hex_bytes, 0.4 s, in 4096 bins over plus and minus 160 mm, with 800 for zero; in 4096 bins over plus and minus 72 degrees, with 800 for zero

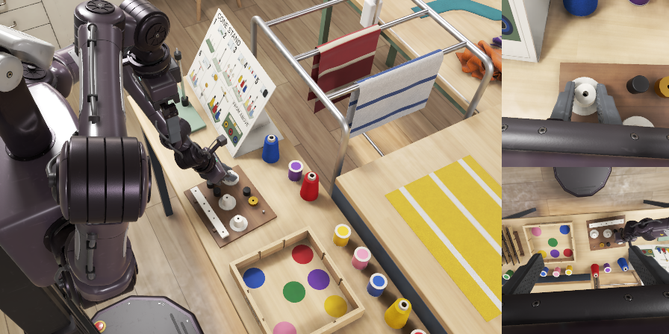R -171 707 641, 0 100 0, -48 0 88, 110. L -71 1291 920, 52 81 28, 47 0 -88, 26. Base. Camera 1327, 0 81 59, 100 0 0

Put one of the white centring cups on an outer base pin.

80080080080080080000085080878C804802803D02800800800
